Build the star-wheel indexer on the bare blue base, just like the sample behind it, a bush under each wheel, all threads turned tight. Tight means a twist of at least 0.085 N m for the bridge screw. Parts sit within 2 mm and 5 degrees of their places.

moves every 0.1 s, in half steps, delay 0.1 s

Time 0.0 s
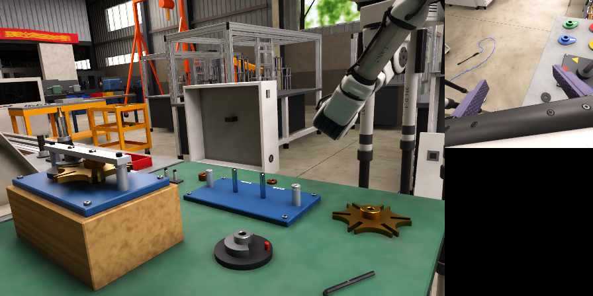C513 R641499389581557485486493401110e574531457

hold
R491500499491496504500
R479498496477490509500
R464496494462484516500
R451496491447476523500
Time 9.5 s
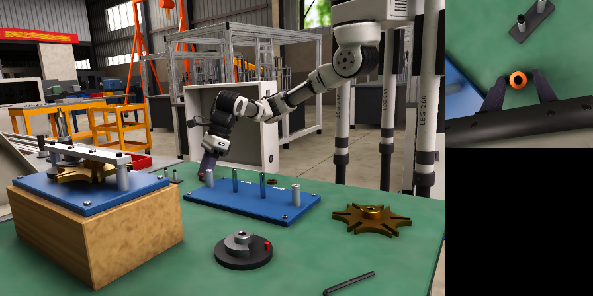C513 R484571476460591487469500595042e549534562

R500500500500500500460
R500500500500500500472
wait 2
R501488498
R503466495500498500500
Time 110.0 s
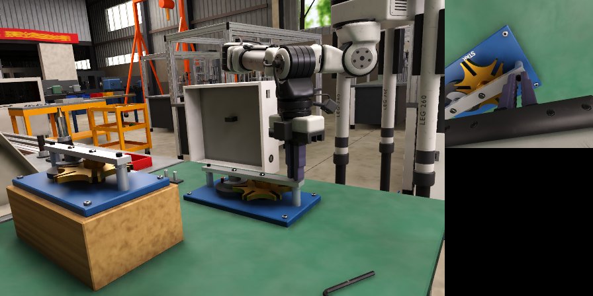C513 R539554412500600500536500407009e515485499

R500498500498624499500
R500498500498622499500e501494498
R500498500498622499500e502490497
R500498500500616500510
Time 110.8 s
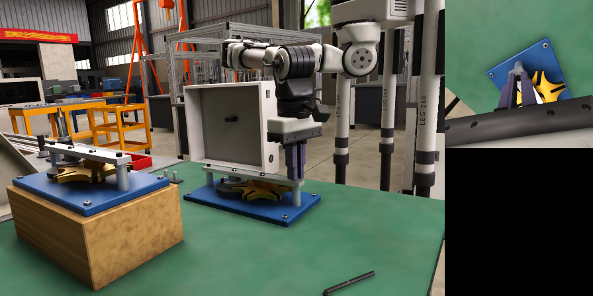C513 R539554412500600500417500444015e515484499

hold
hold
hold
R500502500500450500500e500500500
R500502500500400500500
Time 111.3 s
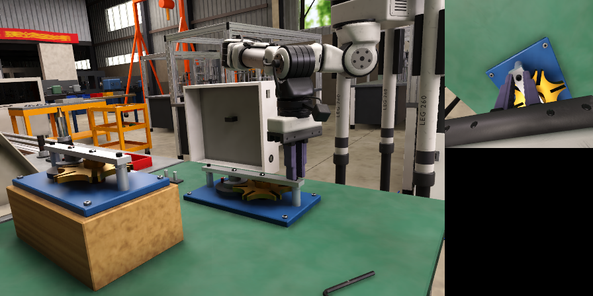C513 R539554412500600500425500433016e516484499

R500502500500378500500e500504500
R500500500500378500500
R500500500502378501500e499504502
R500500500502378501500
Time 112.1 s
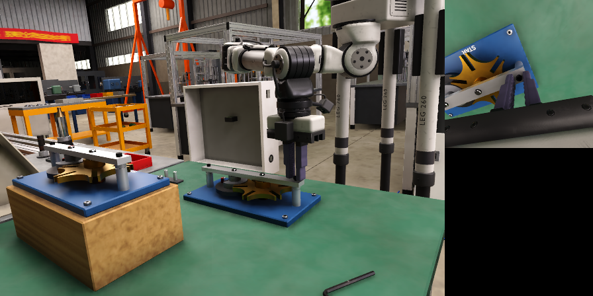C513 R539554412500600500581500441016e515487499

R500500500502376501500
R500500500502376501500e499502502
R500500500500378500500
R500500500500378500500e500502500
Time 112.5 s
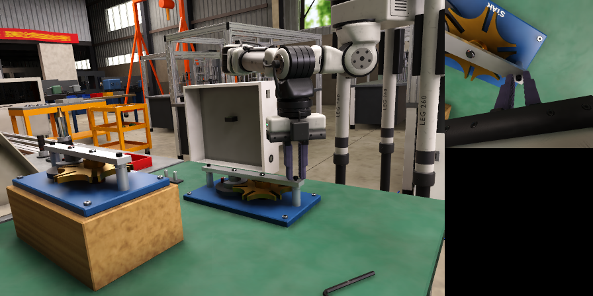C513 R539554412500600500597500526016e515488499

R500502500500376500500
R500500500500376500500e500502500
R500500500500378500500
R500500500501378503500e500496500
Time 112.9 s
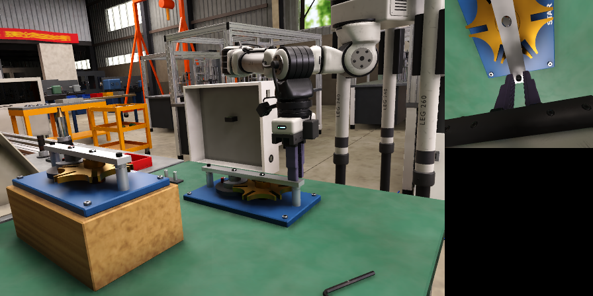C513 R539554412500600500540500591016e515489499

R500500500501376503500
R500500500500376500500e500502500
R500500500500378500500
R500500500500378500500e500502500
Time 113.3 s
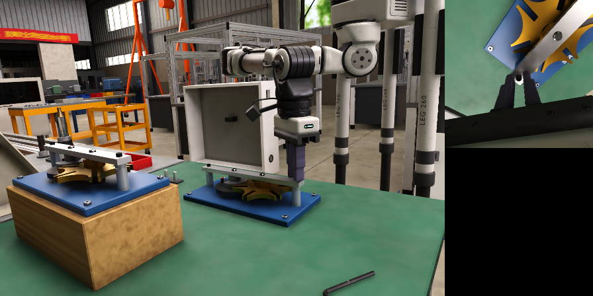C513 R539554412500600500454500589016e515489499

R500500500502376501500
R500500500502376501500e500496500
R500500500500378500500
R500500500500386500484e500502500
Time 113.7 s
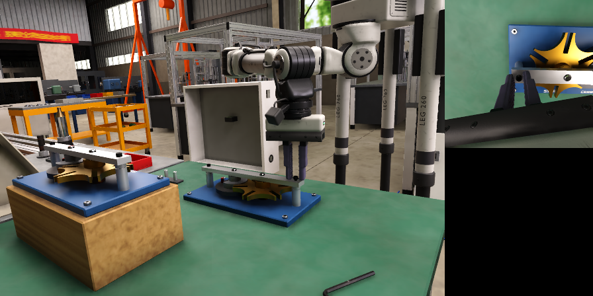C513 R539555412500600500402500520016e515490499

R500500500500426500500
hold
R500500500500496500500
hold
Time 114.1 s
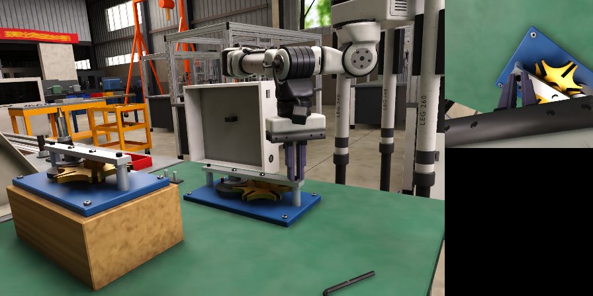C513 R539555412500600500401500487009e515490499

hold
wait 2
R500500500500550500500
R500500500498598499500e501494498
R500500500498620499500
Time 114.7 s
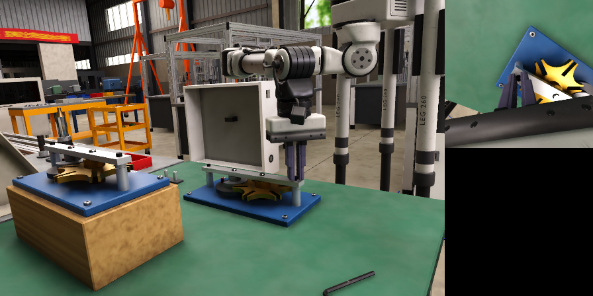C513 R539555412500600500401500511009e515490499

R500500500500622500500
R500500500500624500500e500496500
R500500500500624500500
R500498500500622500500e500494500
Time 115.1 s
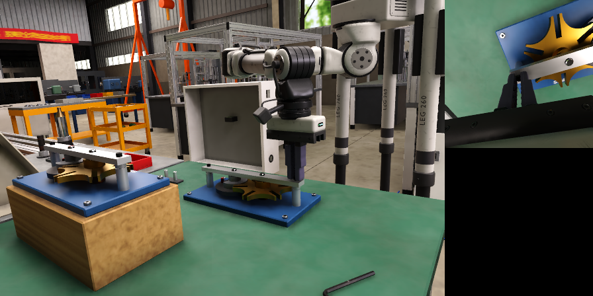C513 R539555412500600500446500584009e515489499

R500498500498622499500
R500498500498624499500e501492498
R500498500500624500500
R500498500500622500500e500494500
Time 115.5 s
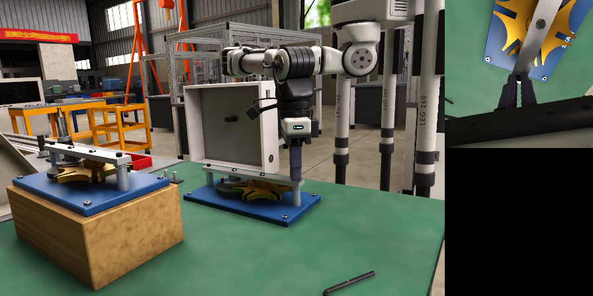C513 R539555412500600500531500595009e515488499

R500498500500622500500
R500498500498624499500e501494498
R500498500498624499500
R500498500498622499500e501494498
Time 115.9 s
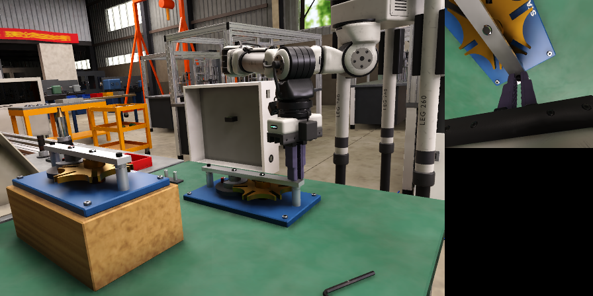C513 R539555412500600500594500535009e515488499

R500498500500622500500
R500498500500622500500e500492500
R500498500498624499500
R500498500498624499500e501490503
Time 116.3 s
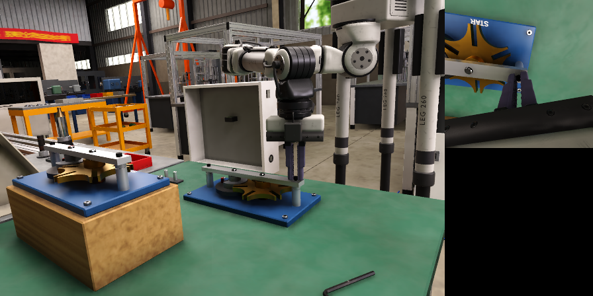C513 R539555412500600500586500449009e515487499

R500498500498624499500
R500498500500622500500e500494500
R500498500498622499500e501492498
R500498500498622499500
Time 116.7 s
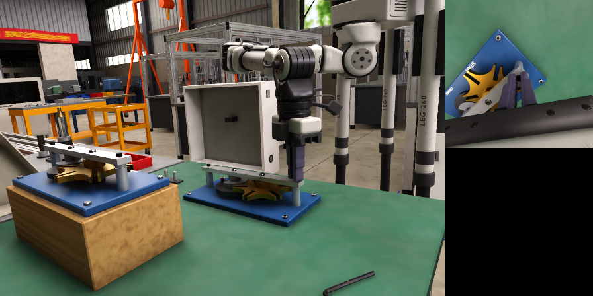C513 R539555412500600500515500401009e515485499

R500498500498624499500e501492503
R500498500500624500500
R500498500500614500510e501490498
R500498500500572500508
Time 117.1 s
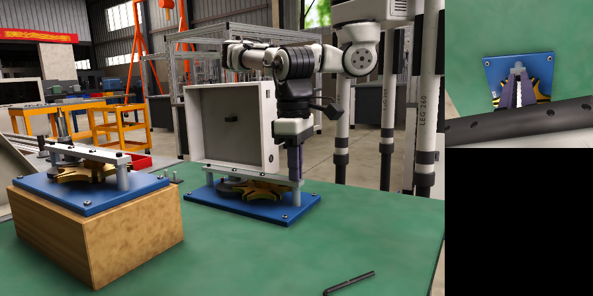C513 R539555412500600500432500427009e515484499

R500498500500528500500
hold
hold
hold
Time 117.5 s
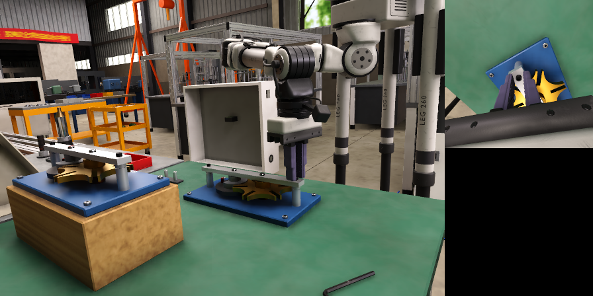C513 R539554412500600500418500443017e516484499

hold
hold
R500500500500452500500
R500502500500402500500e499508502
R500502500500378500500
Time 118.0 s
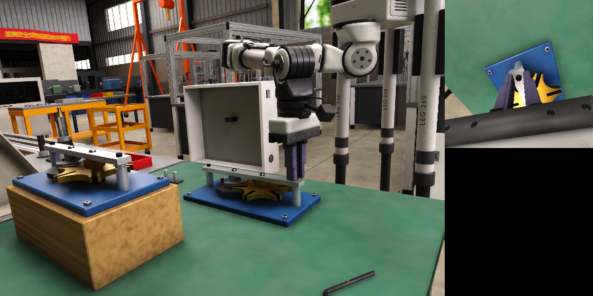C513 R539555412500600500441500419017e515485499

R500500500500376500500e500502500
R500500500500378500500
R500500500500378500500e500502500
R500500500500376500500
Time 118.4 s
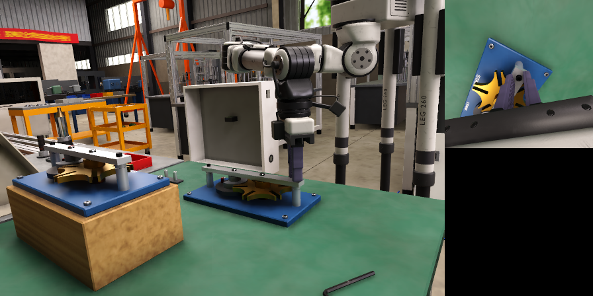C513 R539555412500600500526500404017e515486499

R500500500499376502500e500504500
R500500500502378501500
R500500500502378501500e500502496
R501500498500378500500
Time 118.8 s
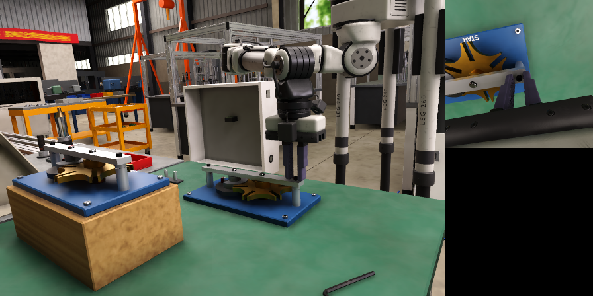C513 R539555412500600500592500460017e515487499

R500500500500376500500e500504500
R499500502502376501500
R500500500502378501500e499502502
R500500500500378500500
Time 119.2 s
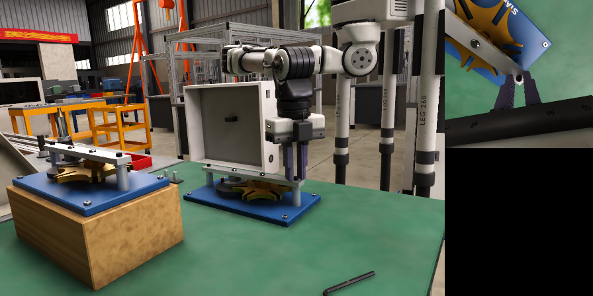C513 R539555412500600500589500546017e515488499

R500500500500378500500e500502500
R500500500500376500500
R500500500500376500500e500500500
R500500500500378500500
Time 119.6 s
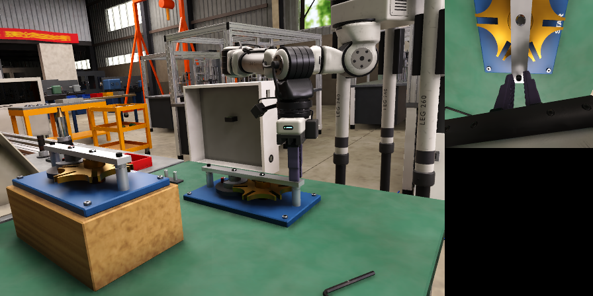C513 R539555412500600500519500598017e515489499

R500500500499378502500e501496498
R500500500499378502500
R500500500502376501500e499502502
R500500500502376501500
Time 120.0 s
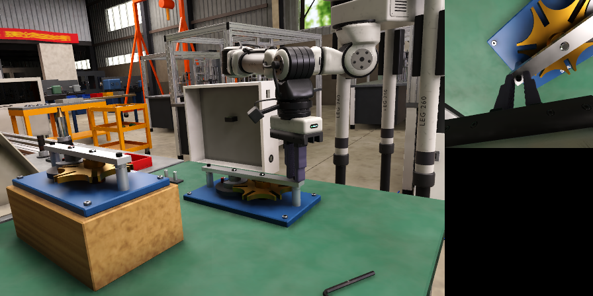C513 R539555412500600500436500577017e515489499

R500500500500378500500e500500500
R500500500500378500500
R500500500500386500484e500500500
R500500500500426500500
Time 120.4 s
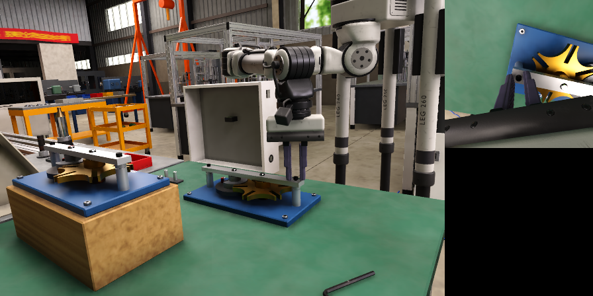C513 R539555412500600500400500500017e515490499

hold
R500500500500496500500
hold
hold
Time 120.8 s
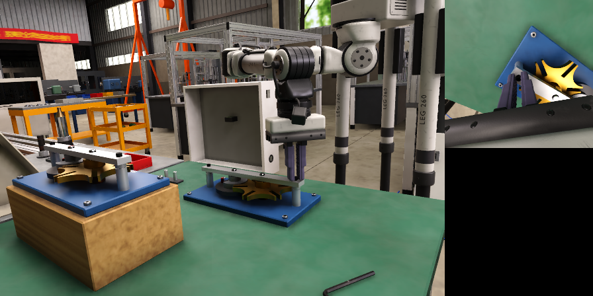C513 R539555412500600500401500488009e515490499

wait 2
R500500500500548500500
R500500500500598500500e500498500
R500500500500622500500
R500500500500622500500e500496500
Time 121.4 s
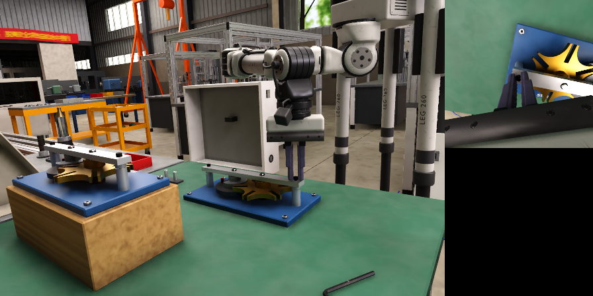C513 R539555412500600500410500543009e515490499

R500500500500622500500e500494500
R500500500500624500500
R500500500500624500500e500496500
R500500500500622500500
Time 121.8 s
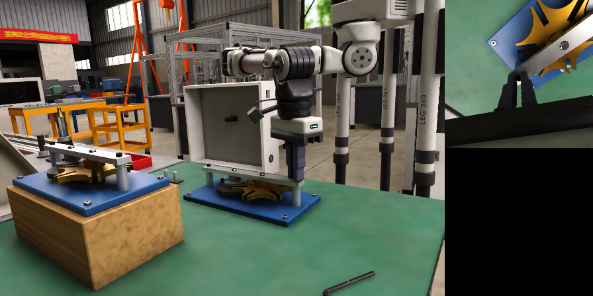C513 R539555412500600500477500597009e515489499

R500500500500622500500e501492498
R500500500498624499500
R500500500498624499500e501492503
R500500500500622500500
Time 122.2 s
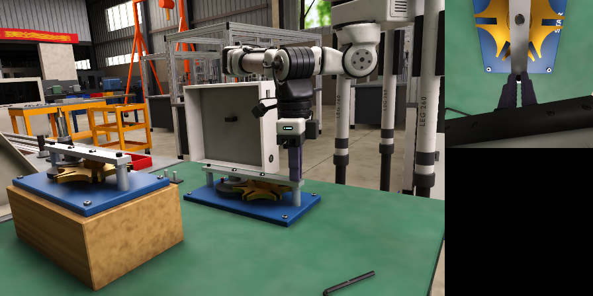C513 R539555412500600500561500579009e515488499

R500498500500622500500
R500498500500622500500e500494500
R500498500500624500500
R500498500500624500500e500494500
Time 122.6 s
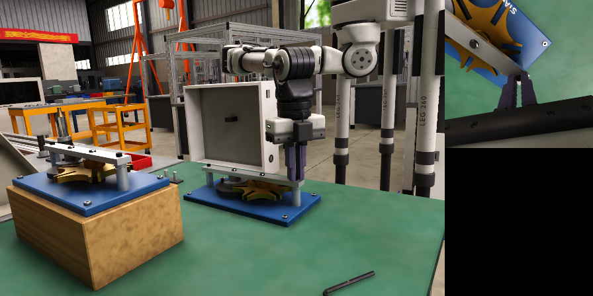C513 R539555412500600500600500502009e515487499

R500498500498622499500
R500498500498622499500e501492498
R500498500498624499500
R500498500500624500500e500494500
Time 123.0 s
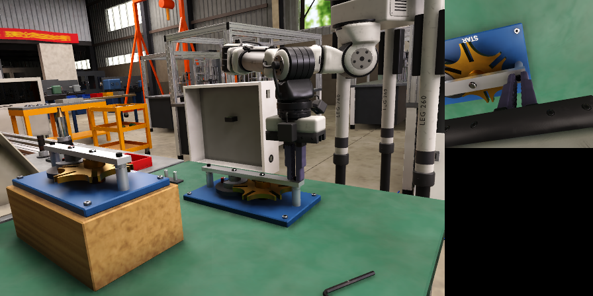C513 R539555412500600500564500423009e515487499

R500498500500622500500e501490498
R500498500498622499500
R500498500498622499500e501494498
R500498500498624499500
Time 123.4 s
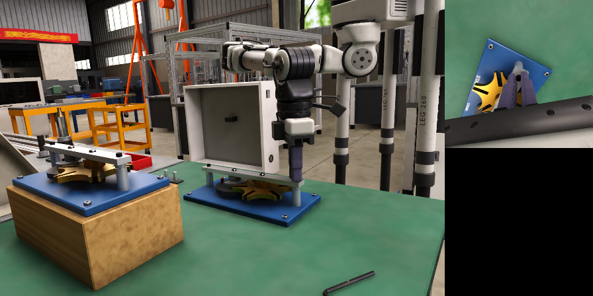C513 R539555412500600500481500402009e515485499

R500498500500624500500e501490498
R500498500500614500510
R500498500500572500507
R500498500500528500500
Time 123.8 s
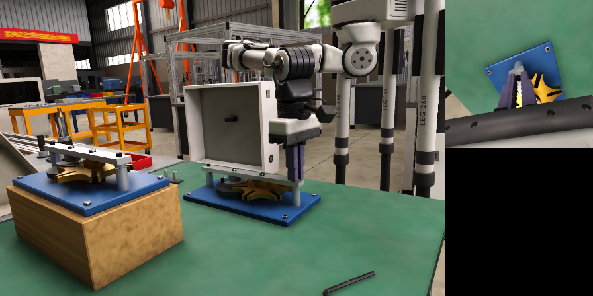C513 R539555412500600500419500441009e515485499

hold
hold
hold
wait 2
R500500500500450500500e500500500
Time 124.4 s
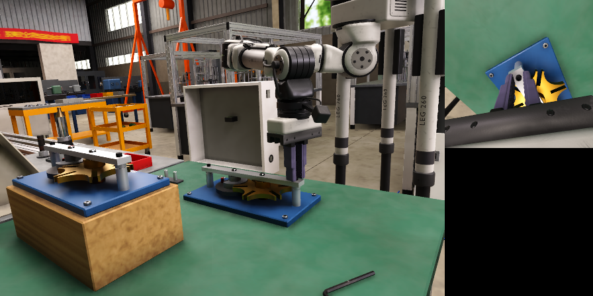C513 R539555412500600500418500443016e515484499

R500502500500402500500
R500502500500380500500e500502500
R500502500500378500500
R500500500500376500500e500502500
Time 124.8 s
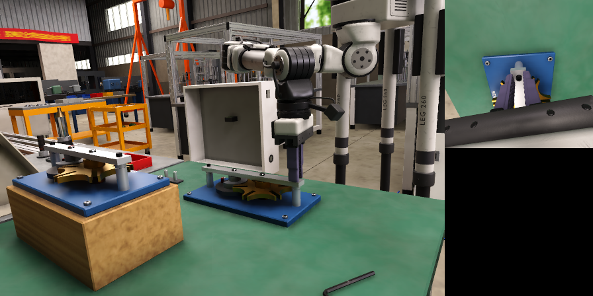C513 R539555412500600500471500404016e515485499

R500500500500376500500
R500500500500378500500e500502500
R500500500500378500500
R500500500501376503500
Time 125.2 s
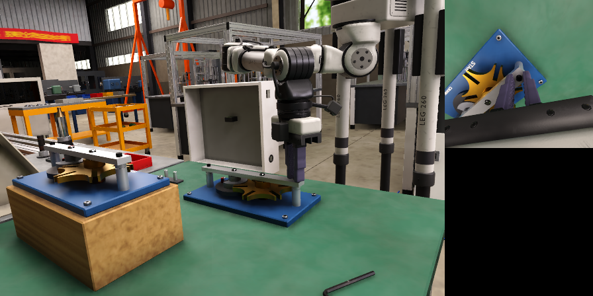C513 R539555412500600500556500417016e515486499

R500500500501376503500e499506502
R500500500502378501500
R500500500502378501500e500498500
R500500500500376500500
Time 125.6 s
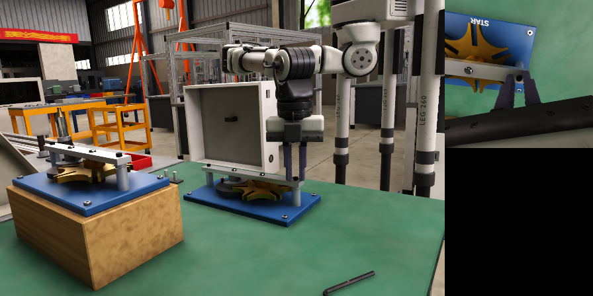C513 R539555412500600500600500492016e515488499

R500500500500376500500e500504500
R500500500502378501500
R502500501502378501500e500502496
R500500500500376500500e501498498
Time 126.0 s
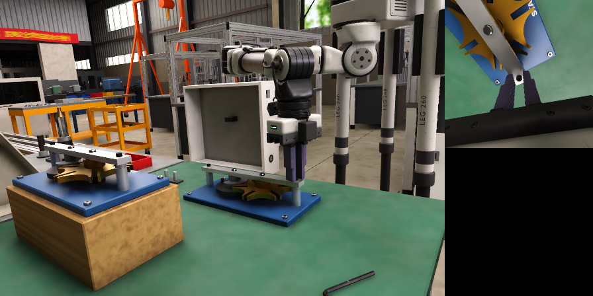C513 R539555412500600500568500573016e515489499

R500500500500376500500
R500500500500378500500e500502500
R500500500500378500500
R500500500502378501500e499500502
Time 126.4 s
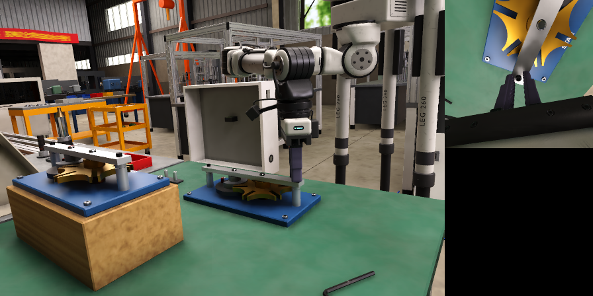C513 R539555412500600500486500599016e515489499

R500500500501376503500
R500500500499376502500e501498498
R500500500500378500500
R500500500500378500500e500502500
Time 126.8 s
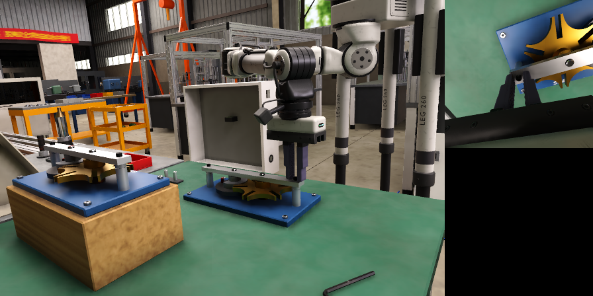C513 R539555412500600500414500551016e515489499

R500500500500386500484
R500500500500426500500
hold
R500500500500496500500
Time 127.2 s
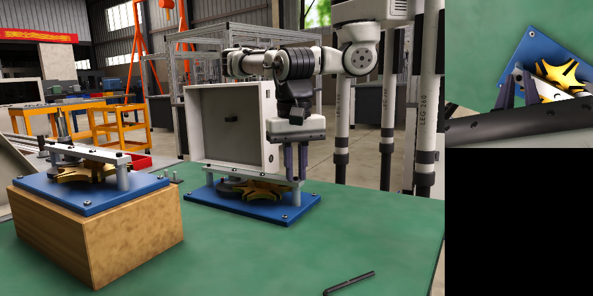C513 R539555412500600500401500488012e515490499

hold
hold
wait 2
R500500500500548500500e500496500
R500500500500598500500
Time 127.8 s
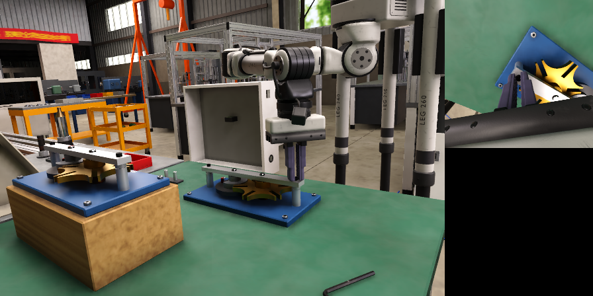C513 R539555412500600500400500500009e515490499

R500500500500622500500e500494500
R500500500500622500500
R500500500500622500500e500492500
R500500500498624499500
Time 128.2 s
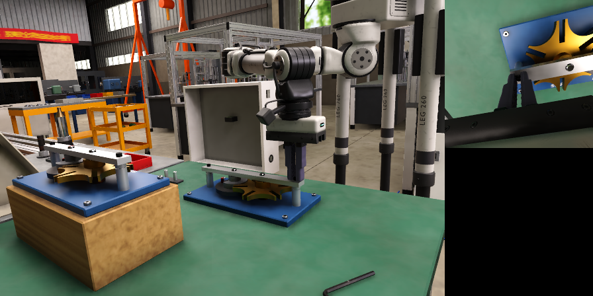C513 R539555412500600500436500577009e515489499

R500500500498624499500e501494498
R500500500500622500500
R500500500500622500500e500494500
R500500500500624500500
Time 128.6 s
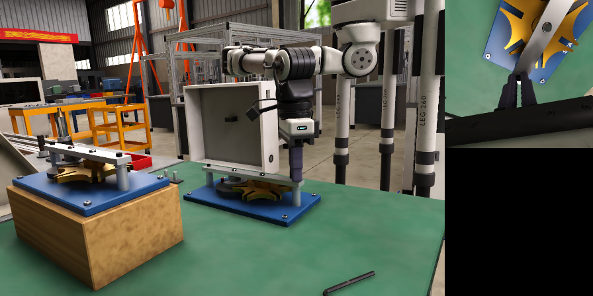C513 R539555412499600500520500598009e515489499

R500500500498624499500e500498500
R500498500498622499500
R500498500498622499500e501492498
R500498500501624498500
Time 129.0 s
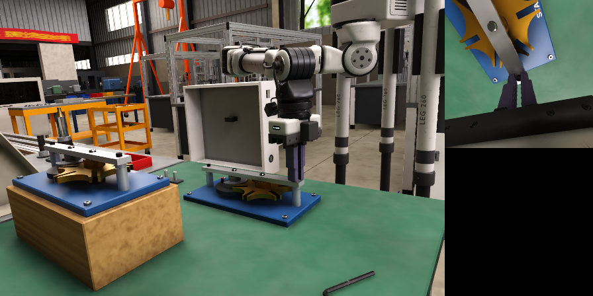C513 R539555412499600500589501545009e515488499

R500498500499624497500e501494498
R500498500498622499500
R500498500500622500500e500494500
R500498500500622500500
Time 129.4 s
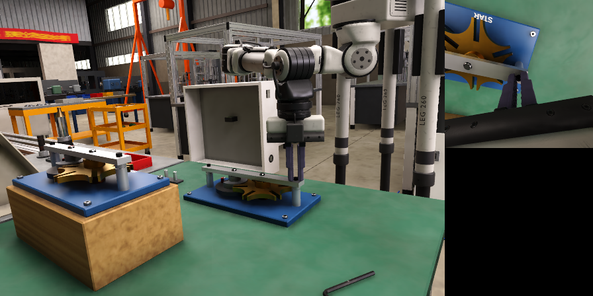C513 R539555412500600500591500459009e515487499

R500498500500624500500e501490498
R500498500498624499500
R500498500498622499500e501492503
R500498500498622499500
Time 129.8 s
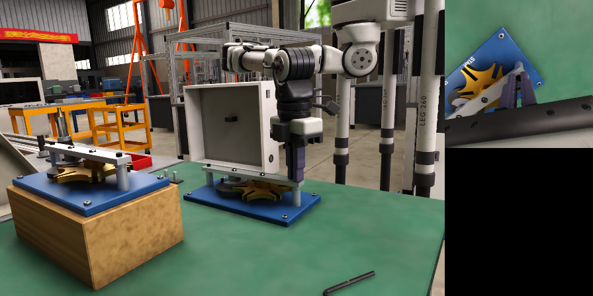C513 R539555412500600500525500403009e515486499

R500498500500624500500e500494500
R500498500500624500500
R500498500500622500500e501488498
R500498500500614500510
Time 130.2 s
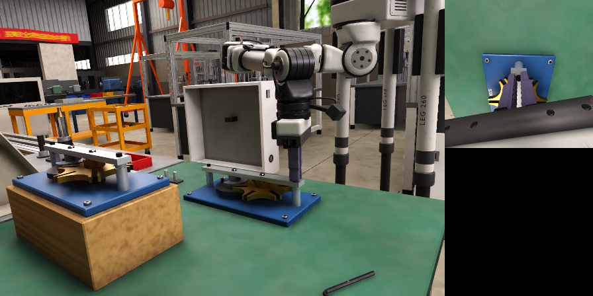C513 R539555412500600500440500420009e515485499

R500498500500574500508
hold
hold
R500500500500500500500
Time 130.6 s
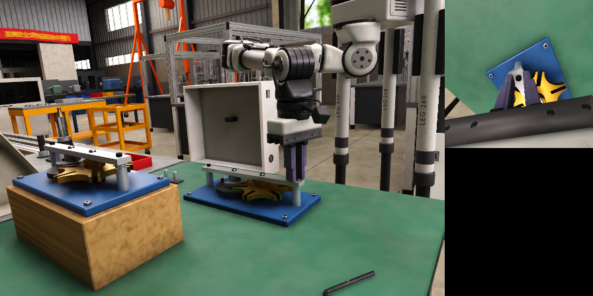C513 R539555412500600500418500443017e515485499

R500500500
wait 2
R502502501500452500500e500502500
R500502500500404500500
R500502500500384500500e500502500
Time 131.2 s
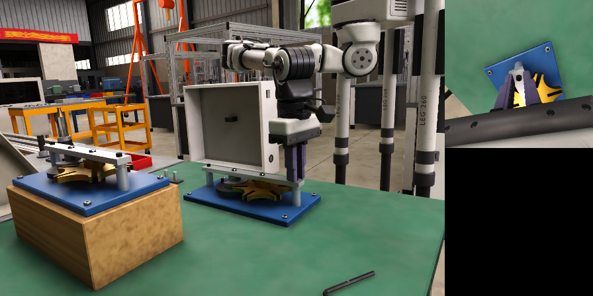C513 R539555412500600500441500419017e515485499

R500500500500384500500
R500500500500382500500e500502500
R500500500500382500500
R500500500499382502500e500504500
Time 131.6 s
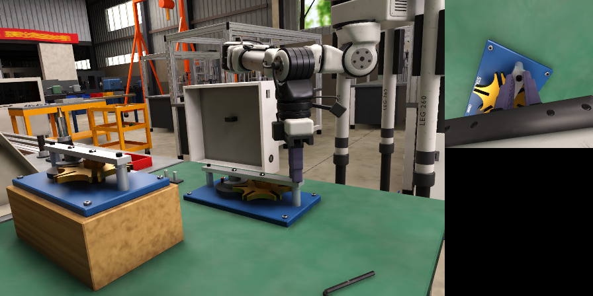C513 R539555412500600500521500402017e515486499

R500500500500382500500
R500500500502382501500e499502502
R500500500502382501500
R500500500500382500500e500502500
